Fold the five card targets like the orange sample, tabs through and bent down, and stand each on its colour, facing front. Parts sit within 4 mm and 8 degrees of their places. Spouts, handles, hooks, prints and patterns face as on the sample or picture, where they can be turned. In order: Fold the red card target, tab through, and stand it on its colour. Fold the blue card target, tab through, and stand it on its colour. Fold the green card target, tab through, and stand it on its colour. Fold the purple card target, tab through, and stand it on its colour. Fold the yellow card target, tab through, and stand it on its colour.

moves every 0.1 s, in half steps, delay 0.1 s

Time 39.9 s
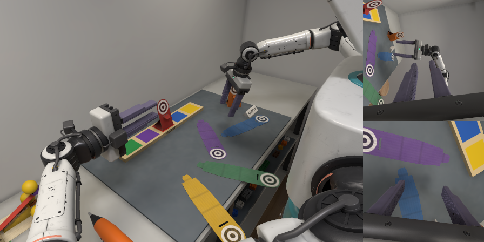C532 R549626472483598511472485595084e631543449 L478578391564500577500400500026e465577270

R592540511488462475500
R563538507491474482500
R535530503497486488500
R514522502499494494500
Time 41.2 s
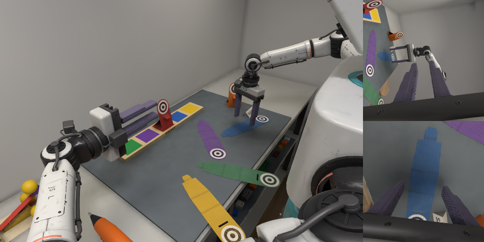C532 R568643474500600500446500584084e634550449 L478578391564500577500400500026e465577270

R498530501
R500518500
R500510500500500500479
R502508499
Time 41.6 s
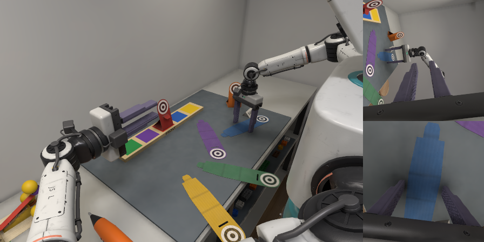C532 R568650474500600500446500584084e632552450 L478578391564500577500400500026e465577270

hold
hold
hold
hold
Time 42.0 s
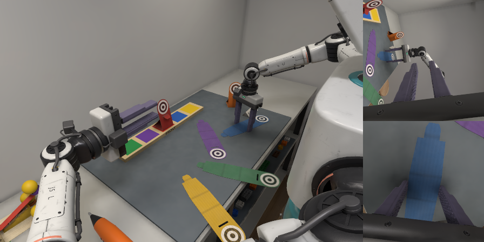C532 R568650474500600500446500584069e632552450 L479578391564500577500400500026e465577270

R502506499
R505496496500500500493
R507482492
R506466486500502500500
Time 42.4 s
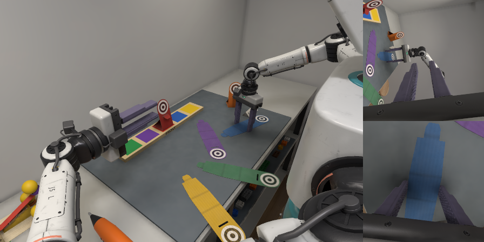C532 R568650474500600500446500584069e633552449 L478578391564500577500400500026e465577270

R501454475500506500504
R490444460500512500500
R476438450499518498500
R460440439499526498500
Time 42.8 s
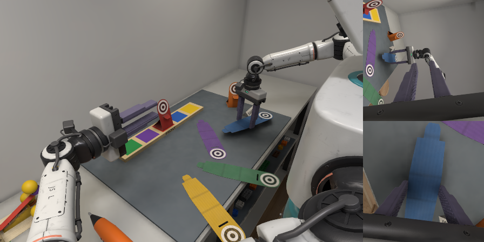C532 R568640468499600501450499587069e637550448 L479578391564500577500400500026e465577270

R446446433497532499500
R436448427498536501500e445470506
R431444420500540500500e437458504
R430444418500542500500
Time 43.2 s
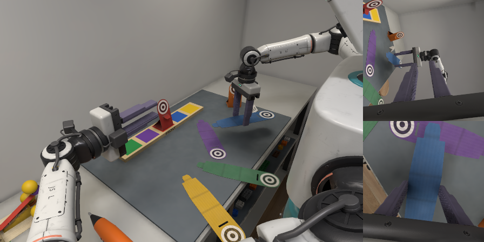C532 R556628454500600500471500596069e630545449 L479578391564500577500400500026e465577270

R428446419498542501500
R430448425498540501500
R434448427498538501500
R432446424498538501500e423458479
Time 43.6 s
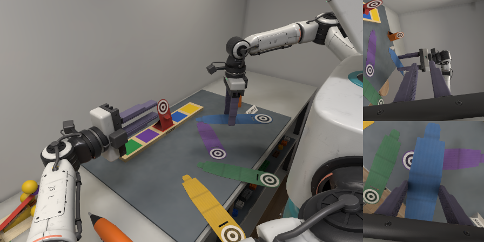C532 R540615436500600500502500600069e613537449 L479578391564500577500400500026e465577270

R429444421500540500500
R428444419500542500500
R429446421498542501500
R433446426499538503500
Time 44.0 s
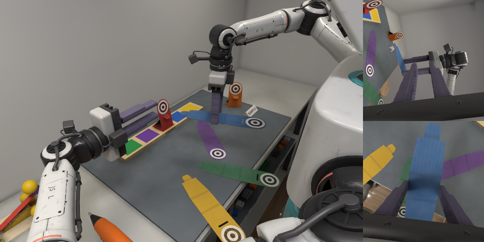C532 R525603419501600500532500595069e595527443 L478578391564500577500400500026e465577270

R438446430501536502500 L501500502500500500496
R446442437500532500500e444462447 L507498510
R455436448500526500500 L518498523500502500500
R471440467498516501500 L530498534
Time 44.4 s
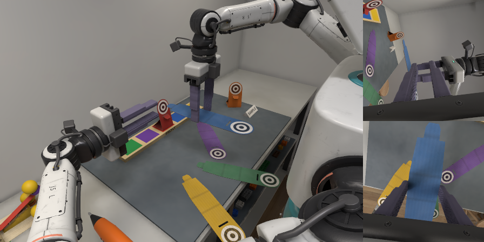C532 R511591404501600500557500582069e580520432 L479578392564500577500400500022e465577271

R483448484498508501500 L533500542
R493462495500504500500 L528500535
R497474499 L519500522
R500488500 L510500511
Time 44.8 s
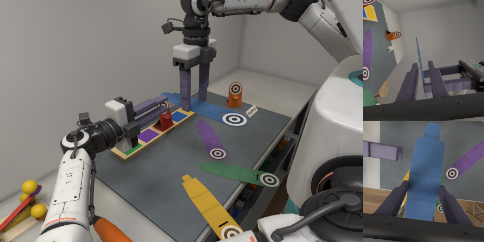C532 R506579399500600500564500577069e576515426 L486578400564500576500400500022e465578277

R500496500
hold
hold
L506500508
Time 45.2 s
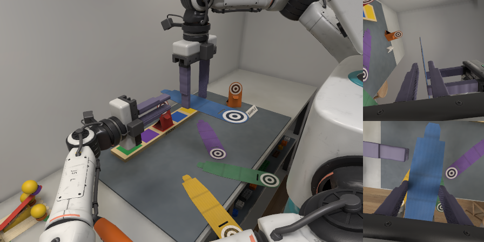C532 R506577399500600500564500577069e576514426 L487578401564500577500400500022e465578278

L516500519
L524500531498500501500
L528500535
L526500532
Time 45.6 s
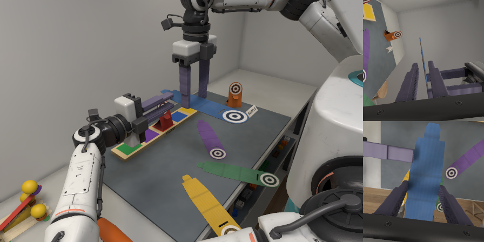C532 R506577399500600500564500577069e576514426 L490578405564500577500400500022e465579281

L520502524
L511500513
L502500504
hold
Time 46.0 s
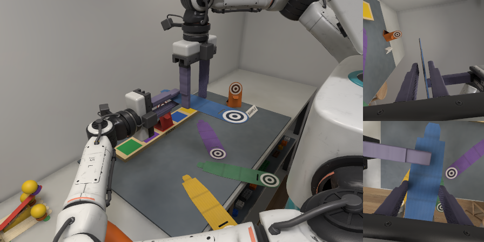C532 R506577399500600500564500577069e576514426 L495578410564501577500400501022e465579285

L500500500500500500478
L500500500
hold
hold
hold
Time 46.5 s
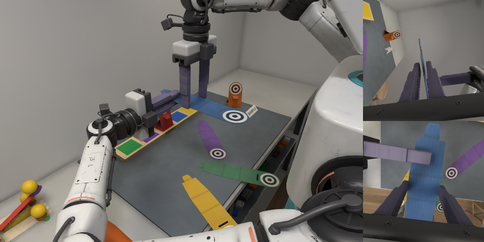C532 R506577399500600500564500577069e576514426 L494578410564501577500400501003e465579285

hold
R500500500500500500517
hold
hold
hold
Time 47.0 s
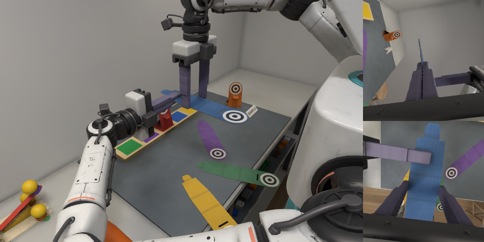C532 R506578399500600500564500577077e576514426 L494578410564500577500400501000e465579285

hold
hold
R500496500
R500478500
R498460501501500502460 L500500500502500504500
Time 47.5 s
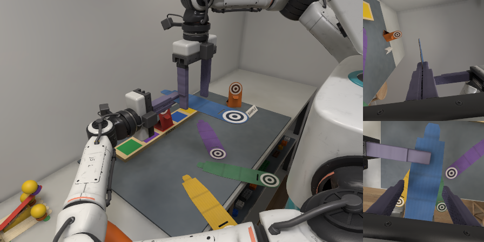C532 R506577399500600500564500577086e576514426 L494578410564501577500400501000e465579285

R490452507501500502460 L500500500512500516500
R480452518500500500460 L500500500525500530500
R462456532 L500500500541500549500
R448462540500500500460 L500500500554500565500
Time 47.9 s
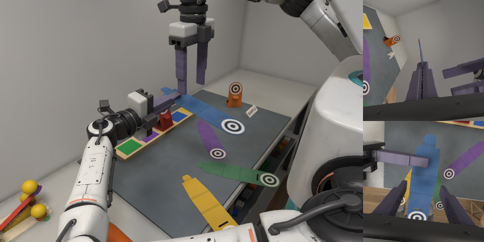C532 R503566402500600500564500577063e575512423 L494578410564501577517402487000e466580285

R448464540500500500460 L500500500560500573500
R454468538501500502460 L500500500561500575500e509522505
R461484534503500501460 L500500500555500569500
R466502530 L500500500547500557500
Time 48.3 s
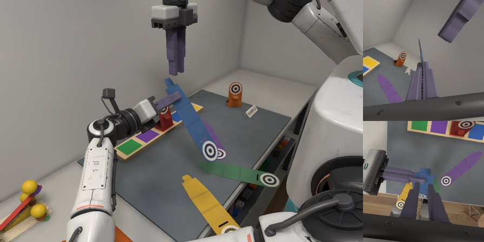C532 R493559411500600499564501577007e565513415 L494578410564501577562440449000e468586286

R469514524 L500502500535500541500
R476522518 L500500500523500529500
R487532511 L500500500512500516500
R498536501
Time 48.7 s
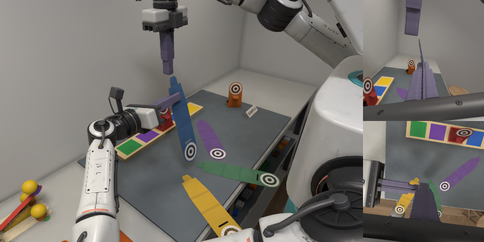C532 R487563415500600500564500577000e558518409 L494578410564501577574474439000e470589287

R514522491
R524504482
R529492477
R528492475
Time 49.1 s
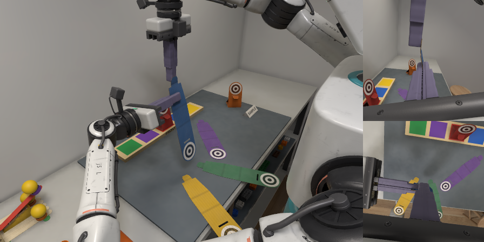C532 R490566413500600501564500577000e562518415 L495578410564501577574475438000e470590287

R527500478
R522506481
R516514488e517494512
R510524493e512498512
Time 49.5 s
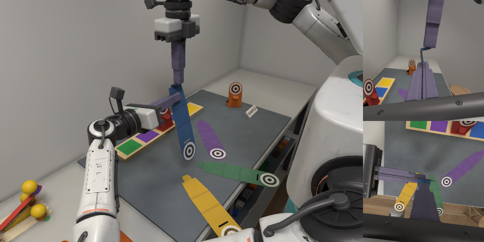C532 R495566408499600501564500577000e568515419 L494578410564501577574475438000e470590287

R505526496
R503522496
R502512499
R502502499
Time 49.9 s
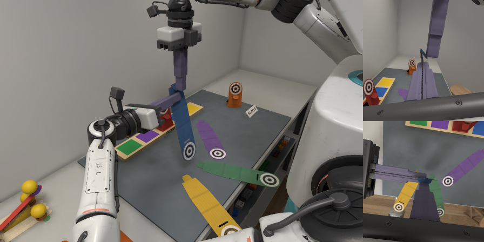C532 R496571407500600500564500577000e570515421 L494578410564501577574474438000e470589287

R506494495
R511484490500500500540 L502500499499500498500
R514472489502500504540 L502500499489500487500
R511462490506500508540 L500500500479500475500
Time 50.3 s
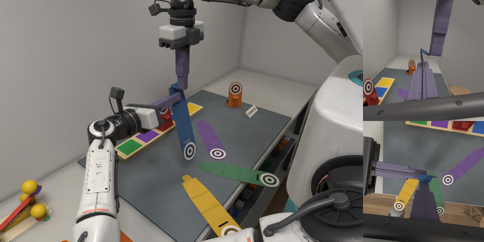C532 R498569406499600501564500577000e571514421 L494578410564500577574472439000e470589287

R497452504512500516540 L500498500468500462500
R481446516518500524540 L500500500460500448500
R471444523522502527540 L500500500451500439500
R470444525522500527540 L500500500446500433500
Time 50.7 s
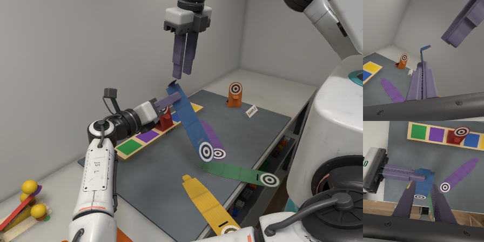C532 R496558407485598512564500577045e576508421 L495578410564500577558435452000e469587286

R470446525522500527540 L498500501444500429500e487470495
R468444526522500527535 L500500500444500429500
R467442525523500529500 L500500500442500430500
R467440525523500529500 L500500500442500430500
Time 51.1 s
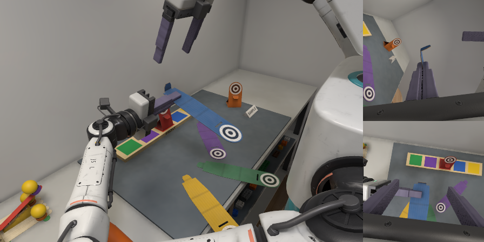C532 R490546413466590528564500577108e581503418 L494578410564500577513402489000e466581285

R470442525523500529500 L500500500442500430500
R474446524521500525500e522478490 L500500500442500430500
R479460517516500519500 L500500500444500429500
R486474509511500513500 L500500500444500429500
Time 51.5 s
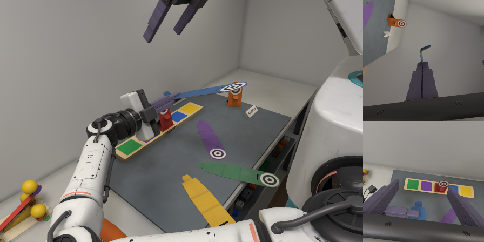C532 R483534418449575542564500577108e586498417 L495578410564500577462413532000e464575285

R494490505 L498500501442500430500
L498500501442500430500
R500500500 L500500500442500430500
L500500500444500429500
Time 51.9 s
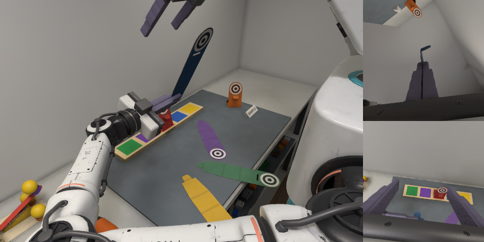C532 R482531419447572544564500577108e587497416 L494578410564501577428466560000e463570285

L500500500449500436500
L500500500456500446500
L500500500464500457500
L500500500474500468500e498480501
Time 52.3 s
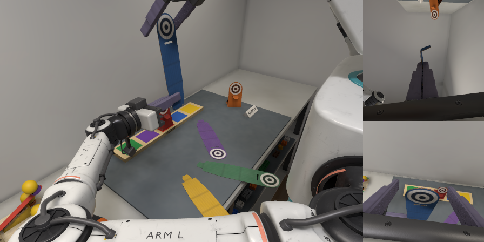C532 R482531419447572544564500577108e587497416 L494578410564500577425523562000e462565285

L502500499485500483500
hold
hold
L500500500
R498502501501500502474
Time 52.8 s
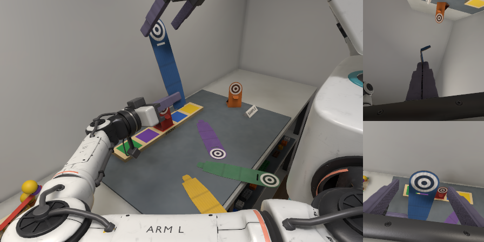C532 R482531419447572544564500577108e587497416 L494578410564501577428537559000e462562285

R495506504
R491510509
R486516513
R483520515501500502500
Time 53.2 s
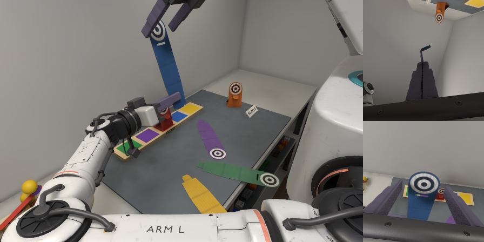C532 R481533420446572544564501577083e587498416 L494578410564501577428537559000e462562286

R486518511
R490514507501500502500
R494506505
hold
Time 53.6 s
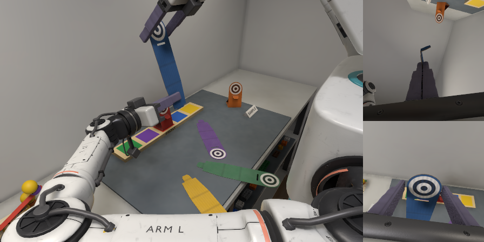C532 R478537423445571545564501577082e585500418 L494578410564501577428537559000e462562286

R500500500
R502500499500500500479
hold
R500500500
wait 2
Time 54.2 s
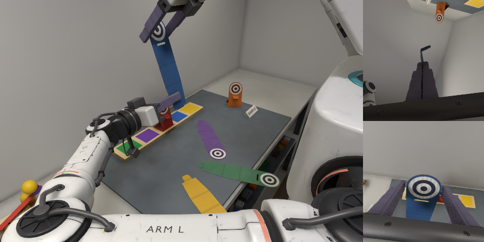C532 R478537423445571545564501577082e585500418 L494578410564501577428537559000e462562286

hold
R502500499 L500500500503500501500
R506496495500500500493 L500500500511500514500
R514492489 L500500500523500529500
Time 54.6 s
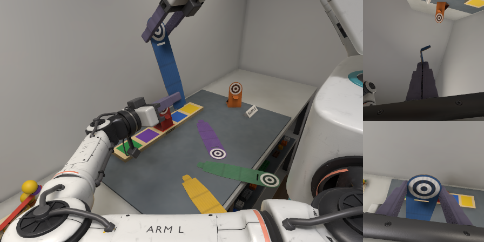C532 R478537423445571545564501577067e585500418 L494578410564501577428536559000e462563286

R524492482500500500504 L500500500536500543500
R531494476 L500500500546500553500
R535498472 L500500500554500565500
R541504469 L500500500560500573500
